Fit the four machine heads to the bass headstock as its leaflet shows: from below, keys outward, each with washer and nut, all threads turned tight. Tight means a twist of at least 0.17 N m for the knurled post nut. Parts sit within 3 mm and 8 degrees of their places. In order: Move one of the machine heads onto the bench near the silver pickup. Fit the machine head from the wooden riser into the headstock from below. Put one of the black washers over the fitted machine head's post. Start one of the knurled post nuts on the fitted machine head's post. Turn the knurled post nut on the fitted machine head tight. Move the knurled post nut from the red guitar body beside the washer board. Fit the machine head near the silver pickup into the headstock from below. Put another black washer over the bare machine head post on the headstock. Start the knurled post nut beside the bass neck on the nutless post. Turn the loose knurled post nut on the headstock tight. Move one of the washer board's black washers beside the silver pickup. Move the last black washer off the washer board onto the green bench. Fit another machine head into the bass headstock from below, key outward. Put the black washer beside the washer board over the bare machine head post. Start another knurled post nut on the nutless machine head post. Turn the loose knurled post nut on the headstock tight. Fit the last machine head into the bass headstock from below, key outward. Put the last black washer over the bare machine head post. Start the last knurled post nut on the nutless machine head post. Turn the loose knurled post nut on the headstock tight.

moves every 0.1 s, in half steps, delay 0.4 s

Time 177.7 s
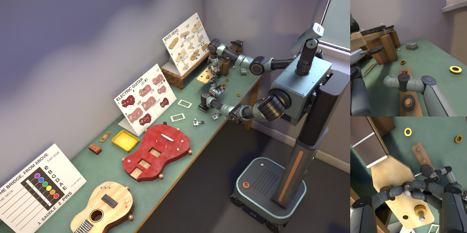C548 R546840656500600503549503413015t500481630i512513631m488512630e613794612 L564860643560519578572529437055t500472607i512399631m488400631e574821536

Ri500507500m500508500
hold
hold
Rt500501500
hold
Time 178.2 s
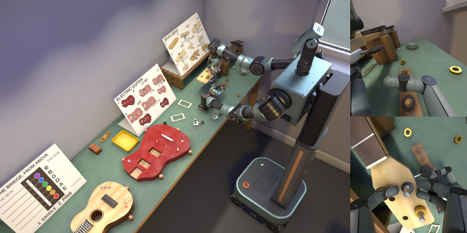C548 R546840656500600503549503413033t500473630i512523631m488523631e613794612 L564860643560519578573529438055t500472607i512399631m488400631e574821536

R501492496
R501480496
R503468497
R503462497
R501460498
R497460501503504503500
R494454511506510506500 Li500494494
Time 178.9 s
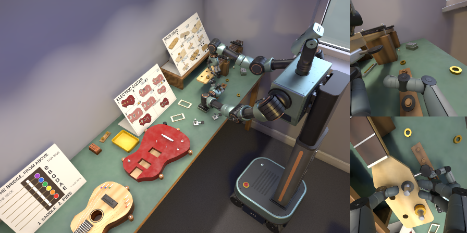C548 R546838656500600503549502413035t500474630i512525631m488525631e613793612 L564860643560519578573529438055t500472607i512399631m488400631e574821536

R488444523513516513500
R484424537519526519500
R485410546522538524500
R499404556522552528500
R521420559520564528500
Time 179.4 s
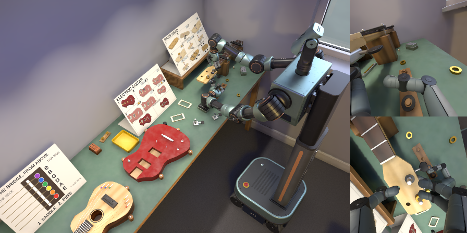C548 R545828657498600505546505411035t500474630i512525631m488525631e612790612 L564860643560519578572529437055t500472607i512399631m488400631e574821536

R547458557514574521500
R571504548506580513500
R584548533499578504500
R582574518494566498500
R578586506491558495500
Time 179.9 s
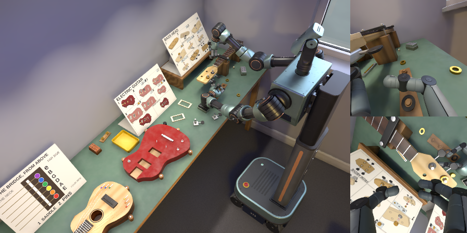C548 R543807671484595527505529404035t500474630i512525631m488525631e612787615 L564860643560519578572529437056t500472607i512399631m488400631e574821536

R575594497490552492500
R573596490490550492500
R568598484490546492500
R565602481489546494500
R555602478488546498500
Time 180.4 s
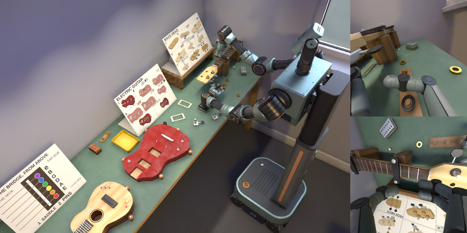C548 R563819679501595532445528421035t500474630i512525631m488525631e619799616 L564860643560519578573529437056t500472607i512399630m488400631e574821536

R541600478486548504500
R519592479486548512500
R499576483486546518500 Li500494494
R476550490488540523500
R468524496490530524500
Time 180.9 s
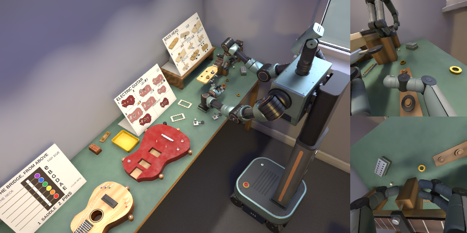C548 R581847676517597518417524450035t500474630i512525631m488525631e629813615 L564860643560519578573529437056t500472607i512399630m488400631e574821536

R472508497494518519500
R482500498498510512500
hold
hold
hold
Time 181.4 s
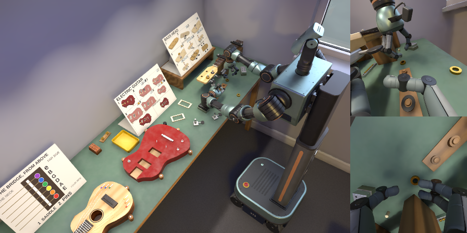C548 R579864672505600502402506482035t500474630i512525631m488525631e635815617 L564860643559519578573529438056t500472607i512399630m488400631e574821536

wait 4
Lt500500499
hold
R499498496
hold
hold
R501496498
hold
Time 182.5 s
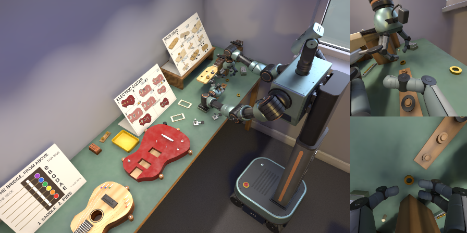C548 R576865672500600501401500486035t500474630i512525631m488525631e635815618 L564860643560519578573529437056t500472606i512398630m488400631e574821536

R501500498
R503514499
R503530499
R503538499497500501500
R501538498
R501528498
R501518496
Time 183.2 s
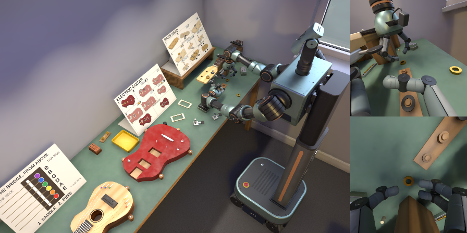C548 R576867672500600500401500486035t500474630i512525631m488525631e635815618 L564860643560519578573529437056t500472606i512398630m488400631e574821536

hold
R501500498
hold
hold
Rt500504500i500496500m500496500
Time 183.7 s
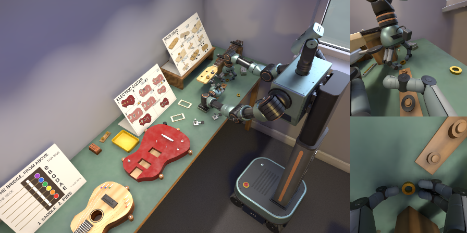C548 R576875672500600499401500486035t500474630i512525631m488525630e635815618 L564860643560519578573529438056t500472606i512398630m488400631e574821536

Rt500505500i500495500m500495500
Ri500495500
Rt500503500i500495500m500495500
Ri500495500m500495500
Rt500502500i500495500m500495500
Rt500503500i500495500m500495500
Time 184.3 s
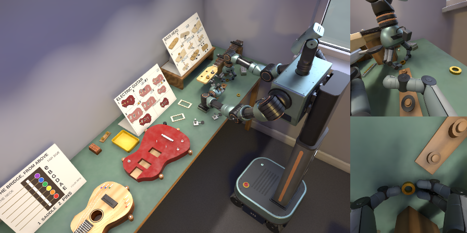C548 R576875673500600499401500486028t500477629i512522630m488522630e635815618 L564860643560519578573529437056t500472606i512398630m488400631e574821536

Rt500504500i500495500m500495500
Rt500499500i500500501m500495500
Ri500501500m500495500
Rt500502499i500498499m500500499
Rt500505499i500497499m500500499
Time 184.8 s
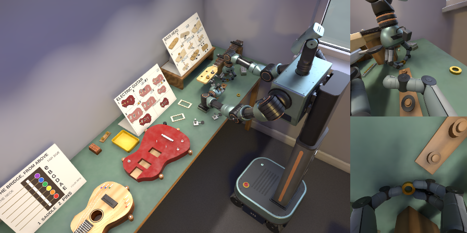C548 R576875673500600499401500486018t500480629i512515631m488515630e635815618 L564860643560519578573529437056t500472606i512398630m488400631e574821536

R503498497
R503488497t500504499i500497499m500498499
R501478496i500496499
R501462498
R501452496
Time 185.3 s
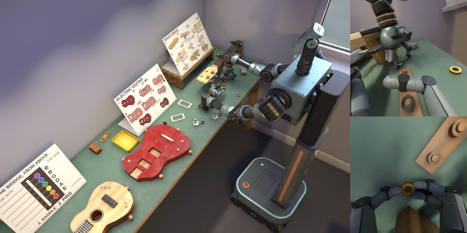C548 R576875673500600499401500486016t500481629i512515631m488513630e635815618 L564860643560519578572529437056t500472606i512398630m488400631e574821536

R503450497501496498500
R508456496499488496500
R510458495500474494500
R508460494498460493500
R497446491498442493500
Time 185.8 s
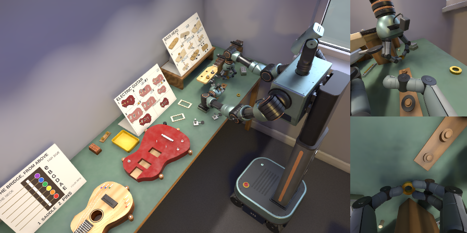C548 R576867672500600499401500486016t500481629i512515631m488514630e635815618 L564860643560519578573529437056t500472606i512398630m488400631e574821536

R483428486500428494500
R461410483504420499500 L499494496
R442406479507418504500i500496498
R426402476510416509500
R421408472510418509500
